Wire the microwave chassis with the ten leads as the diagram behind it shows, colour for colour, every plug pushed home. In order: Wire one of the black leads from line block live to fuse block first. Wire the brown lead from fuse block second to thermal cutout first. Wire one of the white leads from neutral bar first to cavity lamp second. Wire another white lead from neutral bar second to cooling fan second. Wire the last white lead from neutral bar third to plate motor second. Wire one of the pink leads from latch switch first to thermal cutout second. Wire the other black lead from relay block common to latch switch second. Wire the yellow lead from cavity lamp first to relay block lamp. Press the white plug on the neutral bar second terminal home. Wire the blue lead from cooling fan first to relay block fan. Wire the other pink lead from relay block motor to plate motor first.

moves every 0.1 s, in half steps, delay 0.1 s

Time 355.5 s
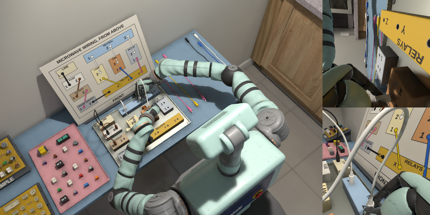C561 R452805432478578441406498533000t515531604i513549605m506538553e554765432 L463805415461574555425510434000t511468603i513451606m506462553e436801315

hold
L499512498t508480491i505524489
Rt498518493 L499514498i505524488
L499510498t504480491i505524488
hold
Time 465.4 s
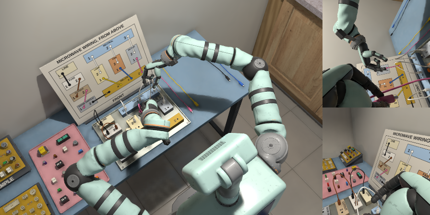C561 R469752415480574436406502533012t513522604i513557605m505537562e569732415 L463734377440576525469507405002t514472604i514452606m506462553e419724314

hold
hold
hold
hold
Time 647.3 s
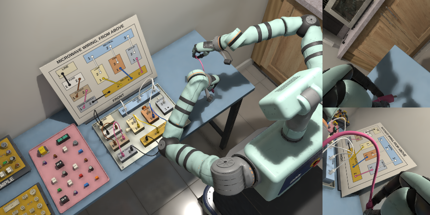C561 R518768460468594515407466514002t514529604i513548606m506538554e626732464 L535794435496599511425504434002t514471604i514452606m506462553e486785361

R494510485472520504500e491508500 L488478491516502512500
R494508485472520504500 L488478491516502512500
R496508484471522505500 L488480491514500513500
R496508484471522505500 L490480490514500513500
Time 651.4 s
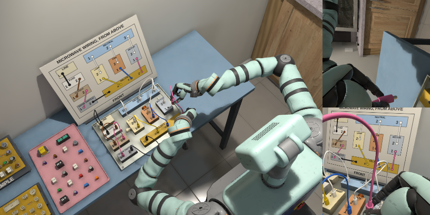C561 R491778411446575462445503583002t513529605i513548606m506538554e600745427 L502778394464577553422506438002t514471604i514452606m506462553e459786314

hold
R504530507505500502500 L502530508499500503500
R502562512510500501500 L502560515498500505500
R493562520509500500500 L494560522498500505500
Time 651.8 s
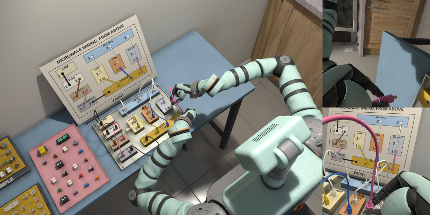C561 R491780411446576463445501583002t513529605i513548606m506538554e600747427 L501780395464577553422505438002t514471604i514452606m506462553e460788313

R484552528 L484550528
R480548530504500500500t499509497 L479548532501500502500
R482544529505500502500t500511496i502490497 L481546531501500502500
R485540522t500512496i502488496m500500499 L485538522
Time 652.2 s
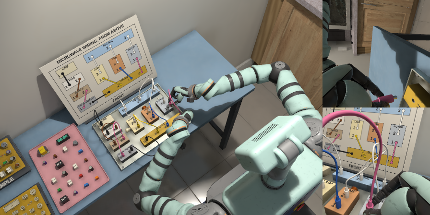C561 R488793418447578467444497583002t513529605i513548606m506538554e598756426 L498794401462576552422503438002t514471604i514452606m506462553e463793311

R491530517t501513495i502487495 L491530512e513516495
R497516506t501511497i502487496 L496514505
Rt501507498i502491498
hold
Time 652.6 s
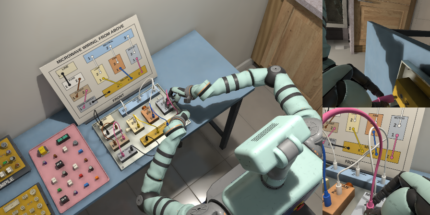C561 R485801422446578468444496583001t512529604i513549606m506538553e596760425 L496801405461576552422503438002t514471604i514452606m506462553e465796310

Ri501491497m500500501
L502498499
R500498496 L501502497498500501500
R501500493 L500504496
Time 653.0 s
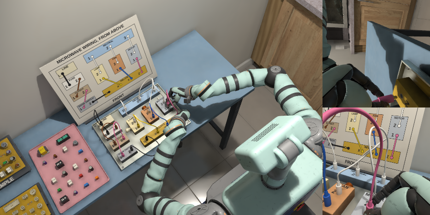C561 R485801422446578468444496583002t512529604i513548606m506538554e596761425 L496801405461576552422503438002t514471604i514452606m506462553e466796310

L500502496497500499500
hold
hold
R500496500497500499500 L502496496503500501500
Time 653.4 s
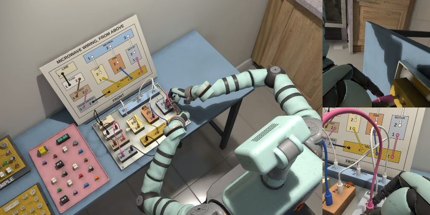C561 R485801421446578468444496583002t512529604i513548606m506538554e596761425 L496802405461577551422501438002t514471604i514452606m506462553e465796310

R500498500
R501500497 L502498499502500499500
R501502497 L502502499
R502504499 L501504497
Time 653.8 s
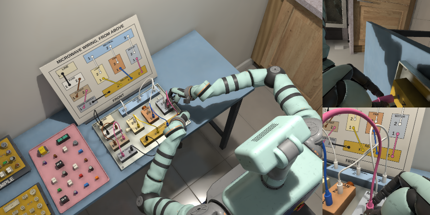C561 R485802421446578467444497583002t512529604i513548606m506538554e596761425 L496802405462576552422503438002t514471604i514452606m506462553e466797309

R502504499 L501504497
R501504497 L501504497
R501504497 L501504497
R502506499t502510497i502490497 L499506498t503490497
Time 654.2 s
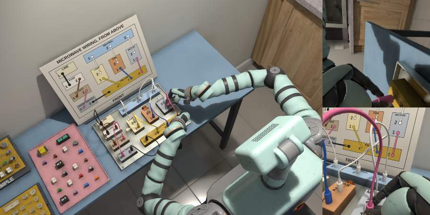C561 R485803421446578467444497583002t513529604i513548606m506538554e596762424 L496803404462576552422503438002t513471604i514452606m506462553e466798308

R502506499t502511496i502489496m500500499e497498499 L499506498
R502506499t501512496i502488496
Rt501513496i502486495 L497504499
Rt500514495i502484494
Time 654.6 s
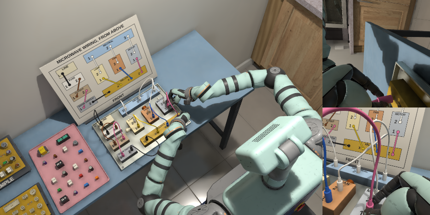C561 R485803421446577467444497583001t514530604i514549606m506538553e596761424 L496803404462576552422503438002t513471604i514452606m506462553e466798308

Rt501515495
hold
hold
hold
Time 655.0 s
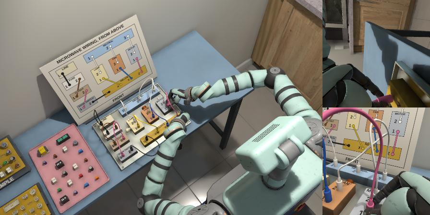C561 R485804421446577467444497583001t514530604i513549606m506538553e596762424 L496804404462576552422503438002t513471604i514452606m506462553e466798308

hold
L500504500t504487496i502513495
L500506500t504480491i503520490m500501501
L499508498t505476490i504523488
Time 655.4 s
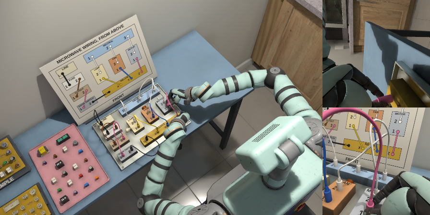C561 R485804421446577467444497583001t514530604i513549606m506538553e596762424 L496804404462576552422503438001t513471604i514452606m506462553e466798308

L499510498t505476489i504524487
L499512498
L499512498i505524488m500499499
L497514499
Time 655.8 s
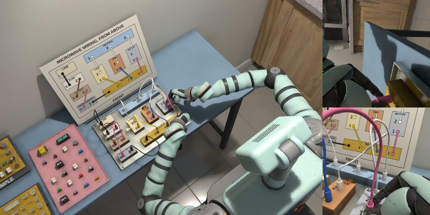C561 R485803421446577467444497583001t514530604i513549606m506538553e596762424 L496805404462576552422503438000t512470604i513452605m506463553e466798307

L496516500
Rt500514495i503483494
hold
hold
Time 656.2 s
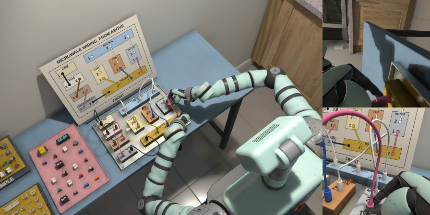C561 R485804421446577467444497583001t514530604i513549606m506538553e596762424 L496806404462576552422503438000t512469604i513452605m506462553e466799307

Rt500517494i503481492 L500506500
R501504497t501520492i505477490 L500504500t507479491i505523489
R501506497t501520491 L500504500
Rt501521491i500478489 L500502500t507480492i504522490
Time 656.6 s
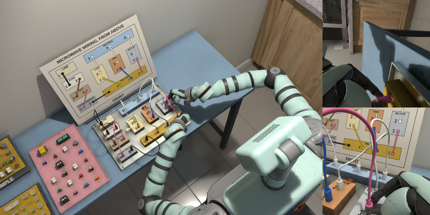C561 R485804421446577467444497583000t513530604i517548607m506538553e596762424 L496806404462576552422503438000t512470604i513452605m506462553e466799307

R500508500 L501500502i504521490
L501500502
L503500501
Li503520491
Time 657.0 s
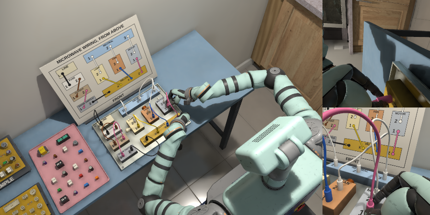C561 R485804421446577467444497583000t513530604i514548606m506538553e596762424 L496805404462576552422503438001t513470604i514452605m506462553e466798307

hold
hold
R502508499t503521491
R502510499i504477489
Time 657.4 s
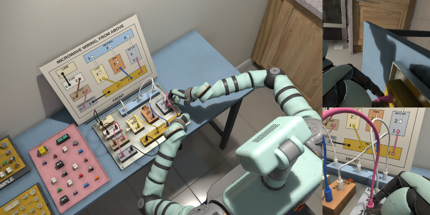C561 R485804421446577467444497583000t513530604i514548606m506538553e596762424 L496805404461576552422503438001t513471604i515452605m506462553e466798308

R502512499t502521491
R502514499
R503514498
R502514496
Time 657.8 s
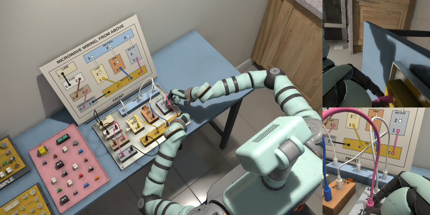C561 R485805421446577467444496583000t515531604i514549606m506538553e596762424 L496805404461576552422503438001t514471604i515453605m506462553e466798308

hold
hold
hold
R502508499
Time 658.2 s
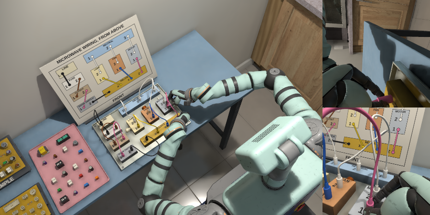C561 R485806421446577467444497583000t515531604i513549606m506538553e596763424 L496805404461576552422503438001t514471604i515453605m506462553e466798308

R502510499
hold
Rt499520491i504476489
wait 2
R502504499 L503500501
R502498499t498515494i502481492 L503498501t504484494i501515493
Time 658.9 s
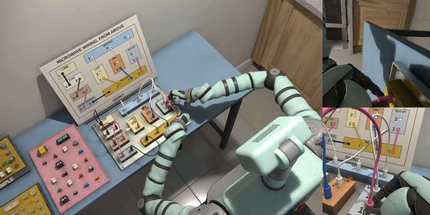C561 R486806421446577467444497583000t515531604i514549606m506538553e596763424 L496805404461576552422503438001t513471604i515453605m506462553e466798308

Rt500505498i501493498 Lt501494498i500505498
Rt501500500i499501500 Lt500501500i501499500
Rt500499500 Lt500501500i501498500
Rt500499500i499502500 Lt501501500i501498500
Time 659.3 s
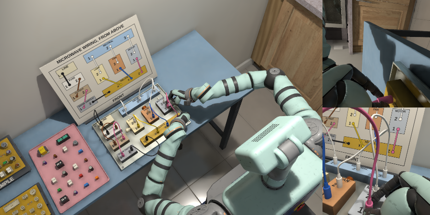C561 R486805421446577467444497583002t515529604i516549607m506538553e596763424 L496805405461576552422502438003t513473604i514452605m506462552e466798308

Rt500498500i499502500 Lt500501500i500498500
Rt500497500i499503500 Lt500504499i500494500m500501502
Lt500505499i499494500m500501505
Rt500499500i499502499m500500501 Lt500504500m500502506
